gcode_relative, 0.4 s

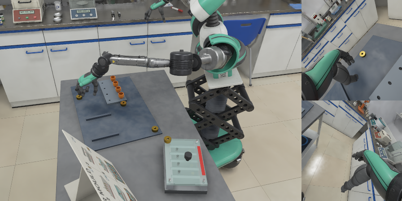R 390 -308 207, 0 0 -100, 100 0 0, 96, tips 15 -12 123, 21 106 124, 4 106 125, -13 107 122, -28 104 102. L 705 341 79, -1 -1 -100, -100 -2 1, 39, tips 15 -20 125, 23 -74 125, 6 -74 126, -9 -41 66, -21 -39 60. Base. Camera 398 1368 844, 0 -79 -61, -100 -2 3

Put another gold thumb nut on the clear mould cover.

T2 G91 G1 X51.5 Y-37.8 Z-18.5 A0.4 B0.2 C6.9 S38.9
